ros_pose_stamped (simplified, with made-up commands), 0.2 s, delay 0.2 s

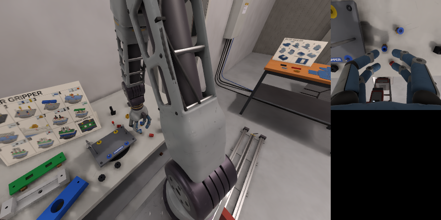R 642 -82 66, 0 0 -100, 0 -100 0, 27, tips 18 -22 147, 18 22 147, -18 22 147, -18 -21 147. Base. Camera 258 129 564, 51 -54 -66, -73 -69 0
pose: {position: {x: 0.6420, y: -0.0823, z: 0.0659}, orientation: {x: -1.000, y: 0.002, z: -0.002, w: 0.002}}
gripper: {position: 0.0273}
thumb: {thumb_x: 0.0184, thumb_y: -0.0217, thumb_z: 0.1466}
index: {index_x: 0.0184, index_y: 0.0215, index_z: 0.1467}
middle: {middle_x: -0.0184, middle_y: 0.0215, middle_z: 0.1467}
ring: {ring_x: -0.0184, ring_y: -0.0214, ring_z: 0.1466}
base: {forward: 0.0000, left: 0.0000, turn_left: 0.000}

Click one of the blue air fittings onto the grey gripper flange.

pose: {position: {x: 0.6411, y: -0.0778, z: 0.0411}, orientation: {x: -1.000, y: -0.006, z: -0.002, w: 0.002}}
gripper: {position: 0.0275}
index: {index_x: 0.0184, index_y: 0.0218, index_z: 0.1468}
middle: {middle_x: -0.0184, middle_y: 0.0218, middle_z: 0.1468}
ring: {ring_x: -0.0184, ring_y: -0.0218, ring_z: 0.1468}
base: {forward: 0.0000, left: 0.0002, turn_left: 0.000}
